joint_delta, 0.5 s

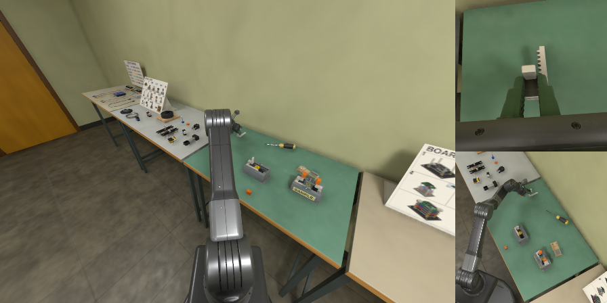R joints -6 67 43 -43 48 -109, 883 -69 52, 48 -45 -75, -66 -75 3, 15. Torso joints 443. Base. Camera -79 1 618, 79 1 -61, 1 -100 0

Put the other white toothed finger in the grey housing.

R575307872207210501485 B500500500
